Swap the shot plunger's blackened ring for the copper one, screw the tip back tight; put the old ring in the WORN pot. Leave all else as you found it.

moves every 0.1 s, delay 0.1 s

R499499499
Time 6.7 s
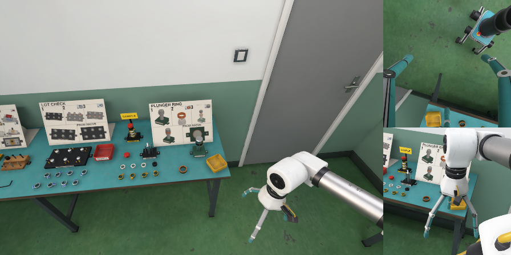C544 R565686324500600500400500505175t500404700i583548700m417548700e619599255

B502501502
B509504506
B518509513
B528515520
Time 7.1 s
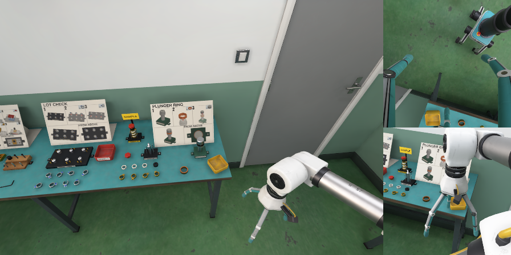C543 R564686325500600500400500505175t500404700i583548700m417548700e618599255

B536520526
B544524532
B550527537
B556530541
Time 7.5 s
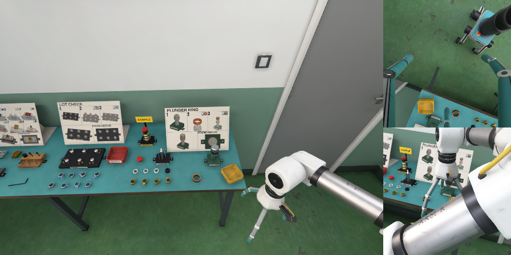C543 R563686325500600500400500505175t500404700i583548700m417548700e618598252

B560532544
B562534546
B563535547
B563535547
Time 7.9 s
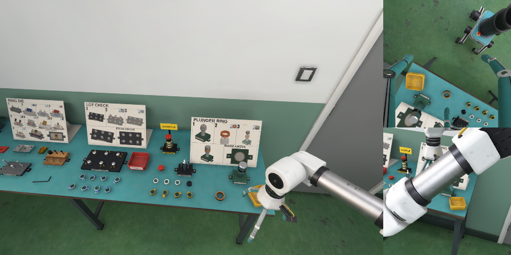C544 R563686324500600500400500505175t500404700i583548700m417548700e618598250

B562534546
B559532544
B555530541
B549527537
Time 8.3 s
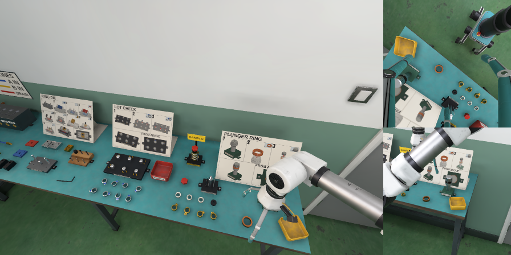C544 R564686324500600500400500505175t500404700i583548700m417548700e620598250

B543523532
B535518526
B526514519
B517509512
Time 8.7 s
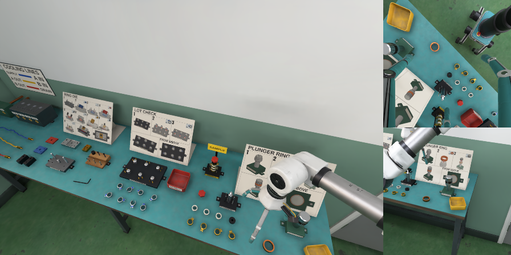C544 R565686324500600499400500505175t500404700i583548700m417548700e621599251

B508504506
hold
hold
hold
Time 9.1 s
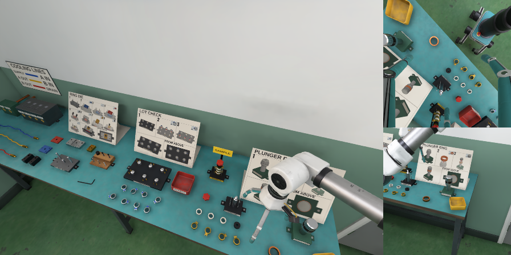C544 R566686324500600500400500505175t500404700i583548700m417548700e620599254

hold
hold
hold
hold
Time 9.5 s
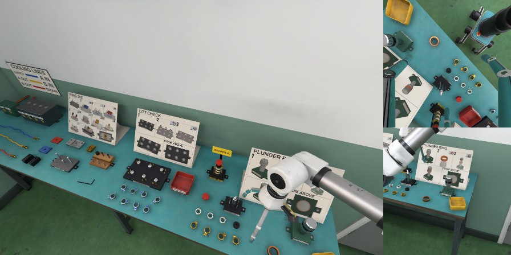C544 R565686324500600500400500505175t500404700i583548700m417548700e619599255

hold
R514501500500510500500t500502500i498499500m502499500
R530502502500519500500t500508500i493496500m507496500
R550505503500528500500t500512500i490494500m510494500
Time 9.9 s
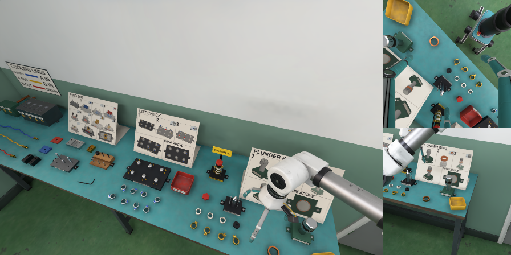C544 R566687324500600500400500509175t500406700i582547700m418547700e619599254

R562506504500531500500t500511500i490495500m510494500e523520477
R570507505500532500500t500511500i491495500m509495500e524523477
R573507505500532499500t500511500i491495500m510495500e522523479
R574508505500533499500t500511500i491494500m509495500e519522481
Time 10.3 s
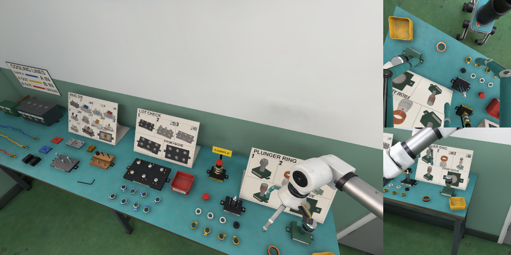C544 R585689326499600500408499539144t500422700i568540700m432539700e625604248

R573508505500533499500t500511500i491494500m509494500e516520484
R573510505500533499500t500511500i490494500m509494500e514519487
R572513505500533499500t500511500i490495500m510494500e513518491
R569519504500533499500t500511500i490495500m510495500e511517495
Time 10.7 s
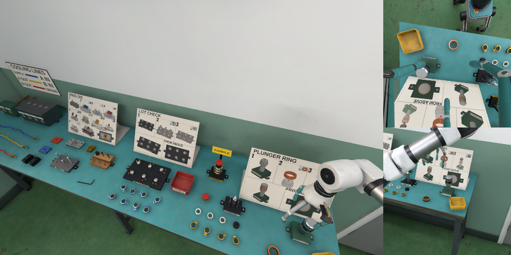C544 R607692329499600500427499568115t500437700i556532700m444532700e630610243

R562525503500533499500t500511500i490494500m510495500e510517499
R549531503500532499500t500511500i490494500m510494500e508516502
R534534502500531499500t500512500i490494500m510494500e507515504
R520526501500523499500t500511500i490494500m510494500
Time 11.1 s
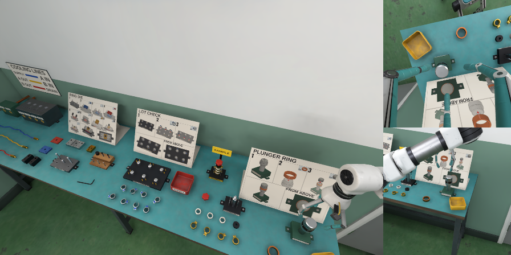C544 R625700330499600500455500589085t500452700i543525700m457525700e633614241

R509515500t500505499i494497499m506497499
Rt500516497i480488496m520489496
Rt500501500i498499500m502499500
Rt500498501
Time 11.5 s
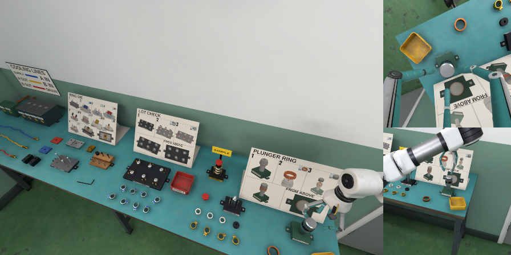C544 R629705331499600500469500595049t500468698i526515698m474515698e633616242

hold
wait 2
R498498498
R497497498
hold
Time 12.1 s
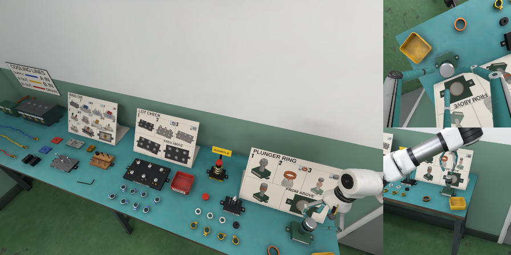C544 R629705331499600500469500595065t500462700i533519699m467519699e633616242

hold
hold
R499513498500502499500t500502500i499499500m501499500
R500528498500504499500t500504499i495497499m505497499
R500538498500505499500t500513497i484491496m516490496
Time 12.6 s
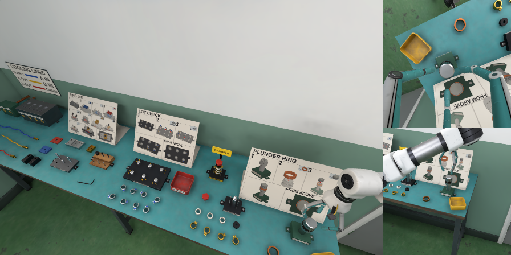C544 R629705331500600500470500595064t500462700i533519699m467519699e633616242

R500537499500506500500t500503500i497498500m503498500
R499526499t500496501i505503501m495503501
R499516499t500499502i502501502m499501502
R499507499t500508501i492496501m508496501
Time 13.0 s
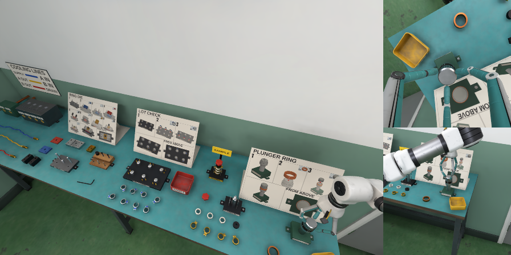C544 R629716330500600500475500597052t500467699i527516699m473516699e634619244

R499503498t500512500
Rt500503499i497498499m503498499
Rt500514495i481489493m518489493
Rt500526490i466480485m534480485
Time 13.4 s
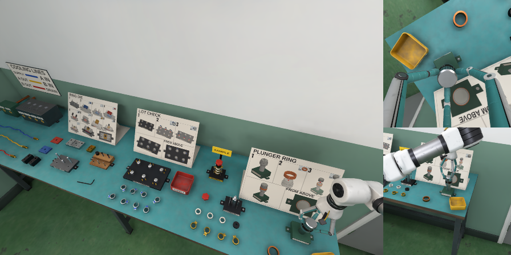C544 R629718330500600500476500597043t500472700i525515700m476514700e635620244

R499500499t500532488i458476480m541476480
hold
hold
R498499500500496499500m541477481
R498499499500491499500
